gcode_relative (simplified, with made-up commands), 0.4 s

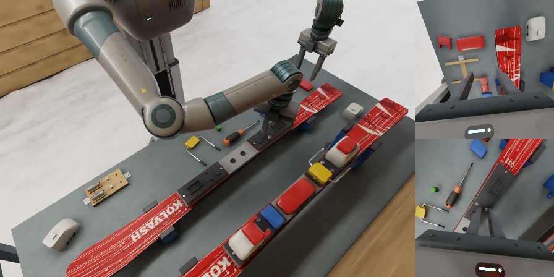R 561 97 121, 0 0 -100, 90 43 0, 21. L 448 435 145, 0 0 -100, 100 0 0, 68. Base. Camera 833 -361 801, -48 33 -81, 62 78 -4

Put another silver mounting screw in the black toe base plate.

T1 G91 G1 X-47.3 Y-93.6 Z2.7 A0.1 B-0.3 C21.1 S21.5
T2 G91 G1 X-0.1 Y-0.5 Z0.3
